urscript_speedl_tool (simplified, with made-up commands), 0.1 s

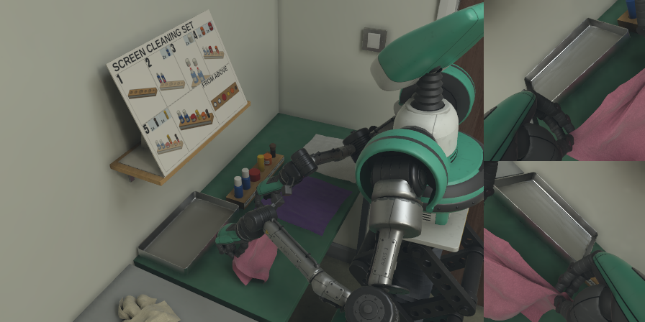R 32 937 1059, 2 100 0, -93 2 38, 0, tips 17 44 121, 24 59 124, 6 57 124, -10 43 56, -22 42 51. L -66 940 894, 2 100 0, 79 -1 -61, 0, tips 16 -45 121, 23 -58 125, 6 -55 124, -10 -43 56, -22 -42 51. Base. Camera 1029, -3 57 82, 100 5 0

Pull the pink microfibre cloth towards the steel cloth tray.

right: speedl(in_tool([-0.016, 0.091, 0.066, 0.00, 0.00, 0.00]), a=5)
right: rq_move(255)
right: set_thumb([0.000, 0.000, 0.000])
right: set_index([0.000, 0.000, 0.000])
right: set_middle([0.000, 0.000, 0.000])
right: set_ring([0.000, 0.000, 0.000])
right: set_little([0.000, 0.000, 0.000])
left: speedl(in_tool([-0.010, -0.089, 0.061, 0.00, 0.00, 0.00]), a=5)
left: rq_move(255)
left: set_thumb([0.000, 0.000, 0.000])
left: set_index([0.000, 0.000, 0.000])
left: set_middle([0.000, 0.000, 0.000])
left: set_ring([0.000, 0.000, 0.000])
left: set_little([0.000, 0.000, 0.000])
set_base([0.000, 0.000, 0.00])
